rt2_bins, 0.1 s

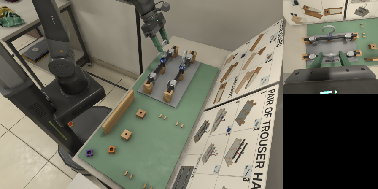R 404 -342 184, 13 -48 -87, -96 -27 0, 53. Base. Camera -84 -746 630, 40 48 -78, 72 -69 -5

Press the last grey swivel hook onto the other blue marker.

0 128 128 126 128 128 128 155 128 128 128
